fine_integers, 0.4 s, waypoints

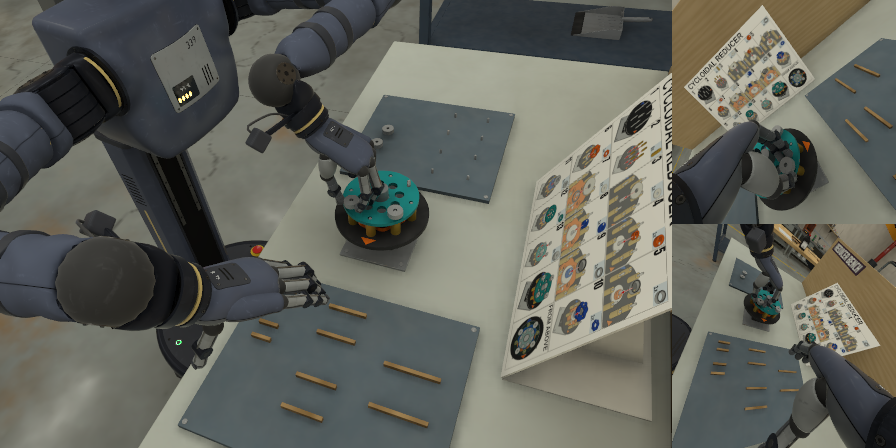R 538 -362 191, 0 0 -100, 34 94 0, 96, tips 15 -26 115, 21 119 115, 4 121 117, -12 121 113, -28 117 92. L 493 -72 116, 1 0 -100, -98 -17 -1, 20, tips 15 -29 125, 24 -63 126, 7 -64 126, -10 -40 66, -21 -39 59. Base. Camera 830 -571 707, -41 55 -73, 85 51 -9
53850,-36163,19148,5460,30925,22,9600,1511,-2634,11475,2137,11937,11519,401,12051,11661,-1203,12060,11277,-2824,11716,9197,49315,-7203,11593,-24045,20184,-98,1970,1481,-2893,12461,2360,-6294,12554,671,-6432,12563,-1002,-3968,6606,-2111,-3942,5933,0,0,0

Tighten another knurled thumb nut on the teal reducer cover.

53887,-36045,19197,5459,30924,15,9600,1492,-2590,11455,2134,11940,11515,403,12018,11651,-1199,12063,11272,-2800,11722,9188,49221,-7063,11469,-24965,18989,104,229,1653,-4023,12116,2305,-5797,12346,621,-5887,12310,-1002,-3968,6306,-2112,-3942,5733,-6,-2,-4
